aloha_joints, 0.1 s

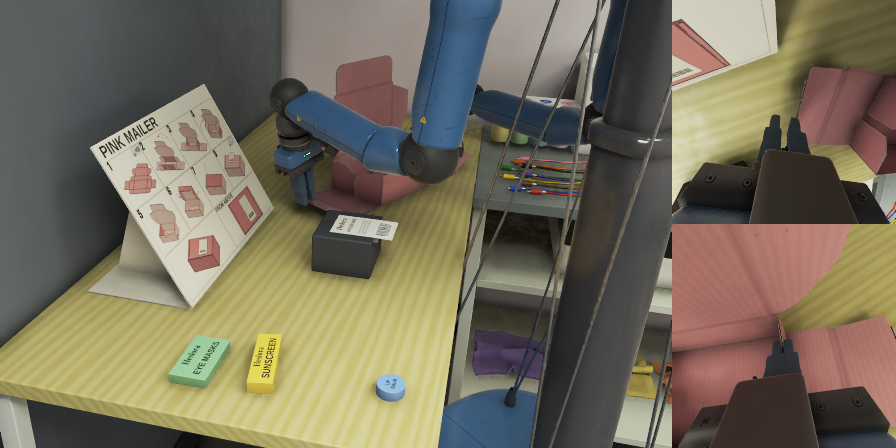R joints -11 -5 98 2 -49 -3, 553 -115 61, 69 16 -71, 23 -97 0, 2. L joints 16 0 103 12 -103 0, 434 266 55, 5 -20 -98, 22 -95 21, 12. Torso joints 697. Base. Camera -668 978 617, 73 -53 -43, -57 -82 3
[0.273, 0.000, 1.798, 0.218, -1.797, 0.003, 0.13, -0.198, -0.085, 1.718, 0.034, -0.848, -0.046, 0.02, 0.697, 0.000, 0.000, 0.000]

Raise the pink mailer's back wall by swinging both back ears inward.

[0.289, 0.002, 1.777, 0.216, -1.784, -0.012, 0.13, -0.198, -0.082, 1.708, 0.034, -0.841, -0.047, 0.00, 0.697, 0.000, 0.000, 0.000]
